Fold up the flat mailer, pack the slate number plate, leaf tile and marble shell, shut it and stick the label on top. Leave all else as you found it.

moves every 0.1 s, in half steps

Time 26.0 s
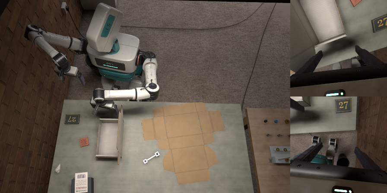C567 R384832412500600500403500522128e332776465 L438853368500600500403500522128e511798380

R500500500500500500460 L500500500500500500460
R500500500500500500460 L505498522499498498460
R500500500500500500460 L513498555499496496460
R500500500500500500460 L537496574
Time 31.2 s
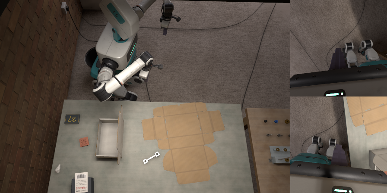C567 R503832416500600500468500405000e444776369 L539851525500600500469500405000e530810595

R499500498 B499500519
B499500512
L499500498
L501500497 B504500502
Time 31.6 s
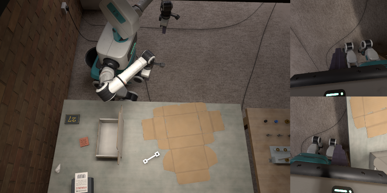C567 R505832418500600500471500404000e449776369 L537851528500600500471500404000e526810598

B511500504
B519500508
B527500512
B535501515
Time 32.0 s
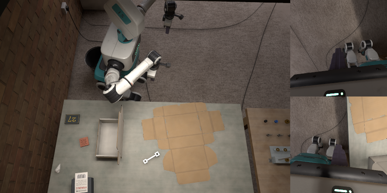C567 R514832417500600500473500404000e458776367 L544851528501600500474500404000e531809597

B542501518
B548501520
B554501522
B559501525
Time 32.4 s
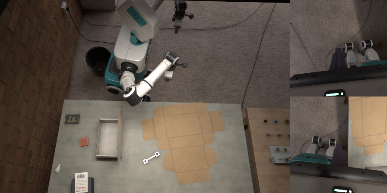C567 R542832416500600500480500402000e485776363 L564851529501600500480500402000e544809597

L501500502 B563501527
B566502528
B568502528
B570502529
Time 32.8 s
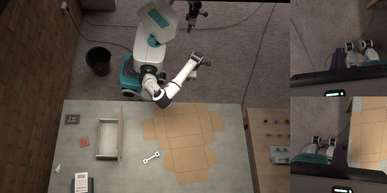C567 R576832417500600500488500401000e524776360 L588851532500600500489500401000e562810598

B570502530
B570502529
B568502528
B565502528
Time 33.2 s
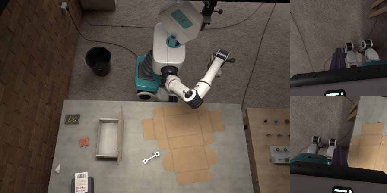C567 R611833421500600500497500400000e565776360 L614851537500600500498500400000e582810600

B562502527
B558501524
B552501522
B546501519
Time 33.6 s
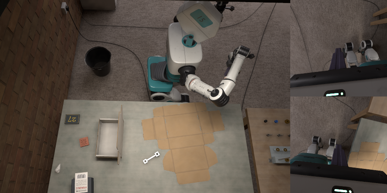C567 R640833427500600500504500400000e599776363 L633851542500600500505500400000e597810604

B540501517
L500500500500502500500 B533500514
B525500511
B517500507
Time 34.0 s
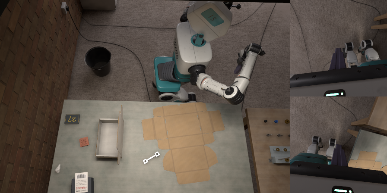C567 R655833431500600500508500400000e619776365 L644851546500600500508500400000e607810606

B509500503
B502500499
B499500494
B500500488
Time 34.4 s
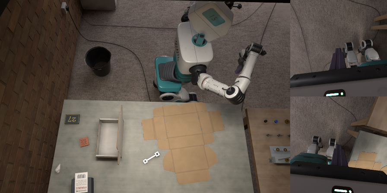C567 R655832431500600500508500400000e621776366 L645851546500600500508500400000e609810606

B501500481
B501500474
R497500499 L501500497 B500500468
B500500462
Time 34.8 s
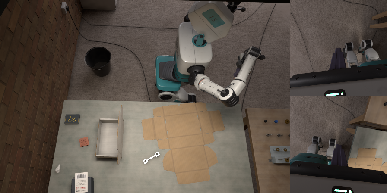C567 R651832424500600500499500400000e612776362 L652851539500600500499500400000e619810603

B500500456
B500500451
B500500446
B501500441
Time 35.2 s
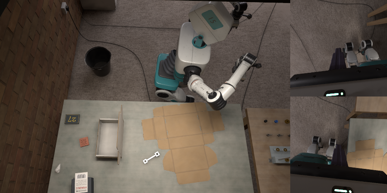C567 R642832412500600500483500401000e595776358 L661851526500600500483500401000e637809595

R499500498 B501500436
B500500432
B500500428
B500500425
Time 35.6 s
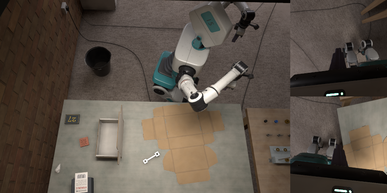C567 R628832399500600500463500407000e571777355 L670851507500600500463500407000e661809579

B500500422
L499500498 B500500420
B501500418
B501500417
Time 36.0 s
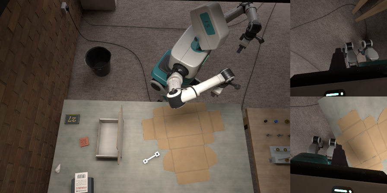C567 R610832389500600500444500417000e542777360 L674851485500600500444500417000e684809555

B500500416
B500500416
B500500416
B500500417
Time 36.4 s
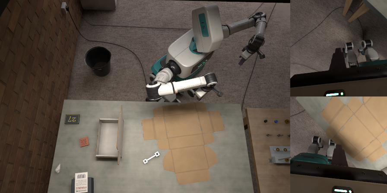C567 R584833382500600500423500437000e514777372 L673851456500600500423500437000e701809524

B500500418
B501500420
B501500423
B500500426
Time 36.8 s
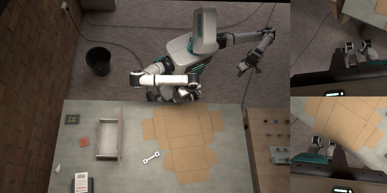C567 R562833382500600500410500457000e490777389 L666851432500600500410500457000e709809492

B500500428
B500500432
B500500437
B500500441
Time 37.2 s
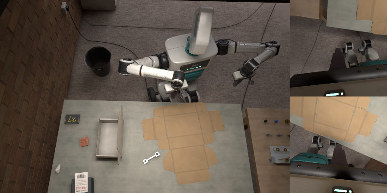C567 R544832387500600500403500476000e474777408 L655851415500600500403500476000e710809463

B501500446
B501500451
R502500499 L502500499 B500500457
B500500463
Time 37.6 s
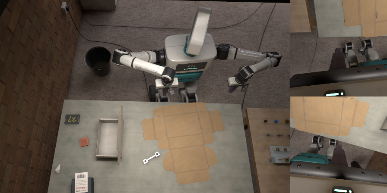C567 R531832392500600500400500490000e466777424 L646851403500600500400500491000e706809443

L501500502 B500500469
B500500475
B500500482
B500500488
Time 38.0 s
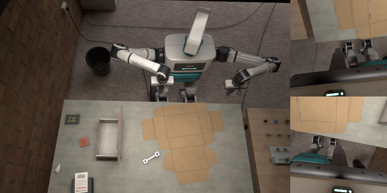C567 R526832395500600500400500497000e462776433 L641851399500600500400500497000e703809432

R501500497 L503500501
hold
hold
hold
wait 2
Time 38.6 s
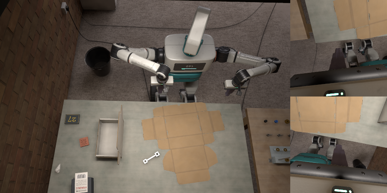C567 R526832395500600500400500498000e462776433 L641851399500600500400500498000e703810432

R497500499
R493498498500504500500
R486496496497506499500
R480494496497508497500e486504521
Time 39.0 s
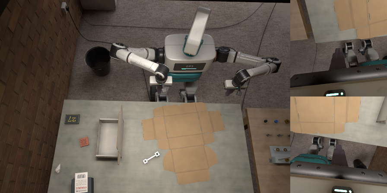C567 R524832394501600499400501500000e461777434 L641851399500600500400500498000e703810432

R473492496497512497500e486502528
R469490495495514497500e483504531
R463492495495516497500e479510534
R459492496494518496500e476514537
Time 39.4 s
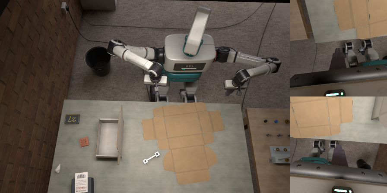C567 R516830393503600496401504512000e457778441 L641851399500600500400500498000e703810432

R455492496496518493500e474518542
R451492499495520491500e472522543
R452494501494520489500e470528545
R450498501496520489500e470534543
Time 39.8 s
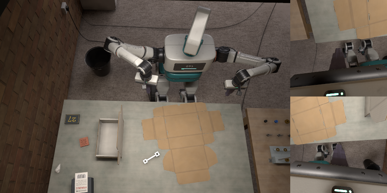C567 R507829393509599491404511525000e451784450 L641851399500600500400500498000e703810432

R451502503496520487500e471540541
R455506504497520484500e471546539
R459510505498518482500e471552534
R465514503498514482500e473556528
